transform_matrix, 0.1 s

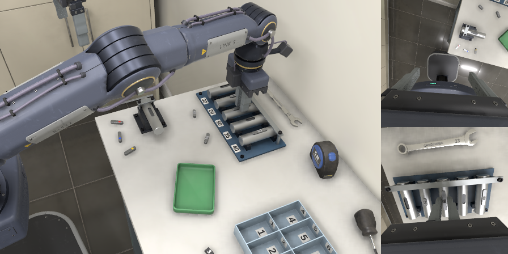R 686 -209 52, 0 0 -100, -17 -99 0, 12. L 378 8 256, 0 0 -100, 0 -100 0, 110. Camera 199 -710 699, 38 57 -73, 84 -54 2
right matrix: 0.986 -0.166 -0.004 0.686 -0.166 -0.986 -0.001 -0.209 -0.003 0.002 -1.000 0.052; gripper: 0.012
left matrix: 1.000 0.000 -0.002 0.378 0.000 -1.000 0.001 0.008 -0.002 -0.001 -1.000 0.256; gripper: 0.110

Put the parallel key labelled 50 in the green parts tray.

right matrix: 0.986 -0.167 -0.003 0.686 -0.167 -0.986 -0.001 -0.209 -0.003 0.002 -1.000 0.052; gripper: 0.000
left matrix: 1.000 0.000 -0.001 0.378 0.000 -1.000 0.001 0.008 -0.001 -0.001 -1.000 0.256
